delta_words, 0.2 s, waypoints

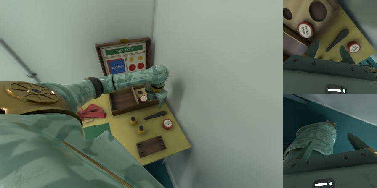R 228 781 -110, 0 100 0, 75 0 -66, 110. L 74 517 384, -1 100 0, 72 0 -69, 68. Base. Head 41 49. Camera 1388, 0 75 66, 100 0 0

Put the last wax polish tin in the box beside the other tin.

R right 0 L right 26 up 1 near 33 tipaway 0 B500500500
